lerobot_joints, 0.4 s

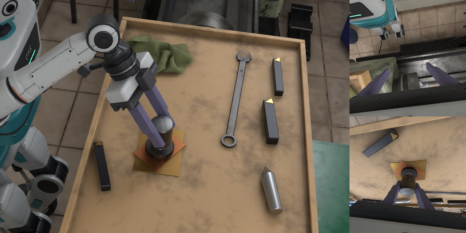R joints 147 35 -114 59 -75 97 -147, 566 -352 1337, 51 -14 -85, 26 96 0, 48. L joints 162 25 -137 70 -33 109 -153, 407 241 1292, 0 0 -100, 0 100 0, 128. Torso joints 345. Camera 615 -1110 2221, -2 67 -74, 99 11 7
{"right_j1.pos": 146.6, "right_j2.pos": 35.0, "right_j3.pos": -113.5, "right_j4.pos": 59.1, "right_j5.pos": -75.5, "right_j6.pos": 96.7, "right_j7.pos": -146.9, "right_grip.pos": 38, "left_j1.pos": 161.7, "left_j2.pos": 25.0, "left_j3.pos": -137.4, "left_j4.pos": 70.4, "left_j5.pos": -32.5, "left_j6.pos": 109.1, "left_j7.pos": -152.5, "left_grip.pos": 100, "t1.pos": 345.3}

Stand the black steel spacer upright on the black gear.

{"right_j1.pos": 146.6, "right_j2.pos": 36.2, "right_j3.pos": -113.5, "right_j4.pos": 61.6, "right_j5.pos": -75.8, "right_j6.pos": 96.1, "right_j7.pos": -145.6, "right_grip.pos": 28, "left_j1.pos": 161.8, "left_j2.pos": 25.1, "left_j3.pos": -137.4, "left_j4.pos": 70.6, "left_j5.pos": -32.5, "left_j6.pos": 109.0, "left_j7.pos": -152.4, "left_grip.pos": 100, "t1.pos": 345.6}
